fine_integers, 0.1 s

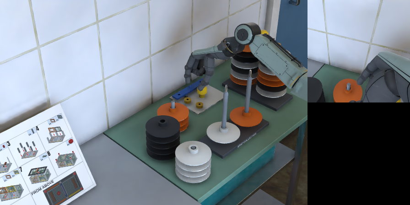R 597 225 206, -7 44 -90, 99 15 -1, 25, tips 19 26 148, 20 87 150, 8 52 89, -14 48 79. Base. Camera -613 1113 1213, 70 -41 -59, -53 -85 -3
59673,22452,20628,-17967,-20956,-4109,2495,1917,2557,14835,1981,8712,14998,765,5213,8902,-1359,4808,7929,0,0,0

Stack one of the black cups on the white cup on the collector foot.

59262,27780,19924,-17973,-21013,-4194,2512,1919,2565,14836,1966,8658,14991,751,5244,8880,-1362,4810,7882,0,0,1
